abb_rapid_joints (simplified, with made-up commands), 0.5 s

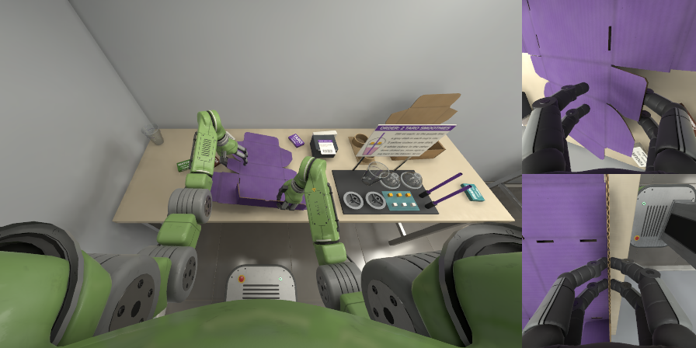R joints -7 -36 69 75 146 135 -40, 401 -92 88, -2 27 -96, -100 -2 1, 0, tips 19 -6 146, 18 6 145, -18 6 145, -18 -7 146. L joints -1 15 47 40 153 126 51, 601 114 112, 1 -29 -96, -1 96 -29, 59, tips 18 38 147, 18 -37 147, -18 -37 147, -18 37 146. Torso joints 744. Base. Head 0 57. Camera 103 0 777, 54 0 -84, 0 -100 0
T_ROB_R: MoveAbsJ [-6.8,-35.9,68.8,74.9,145.8,135.0,-39.9], v10, fine, tool0;
T_ROB_R: g_MoveTo 0.0;
T_ROB_R: Set_thumb [18.6,-6.2,145.9];
T_ROB_R: Set_index [18.4,5.9,145.0];
T_ROB_R: Set_middle [-18.4,5.8,144.8];
T_ROB_R: Set_ring [-18.4,-6.5,146.1];
T_ROB_L: MoveAbsJ [-1.1,15.5,46.9,40.4,152.7,126.1,51.1], v10, fine, tool0;
T_ROB_L: g_MoveTo 59.1;
T_ROB_L: Set_thumb [18.4,38.2,146.8];
T_ROB_L: Set_index [18.4,-36.8,146.7];
T_ROB_L: Set_middle [-18.4,-37.5,146.5];
T_ROB_L: Set_ring [-18.4,36.5,146.4];
Set_torso [743.5];
Set_base [0.0,0.0,0.0];
Set_head [0.1,57.0];

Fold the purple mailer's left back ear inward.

T_ROB_R: MoveAbsJ [-6.6,-35.7,68.7,74.7,146.1,135.0,-40.1], v10, fine, tool0;
T_ROB_R: Set_thumb [18.6,18.9,131.6];
T_ROB_R: Set_index [18.4,-34.1,113.0];
T_ROB_R: Set_middle [-18.4,-31.9,114.9];
T_ROB_R: Set_ring [-18.4,28.8,122.8];
T_ROB_L: MoveAbsJ [-11.3,20.3,42.4,39.4,149.1,123.1,61.7], v150, fine, tool0;
T_ROB_L: g_MoveTo 57.7;
T_ROB_L: Set_thumb [18.4,36.2,146.8];
T_ROB_L: Set_index [18.4,-37.4,146.7];
T_ROB_L: Set_middle [-18.4,-37.2,146.5];
Set_base [0.0,-0.2,0.0];
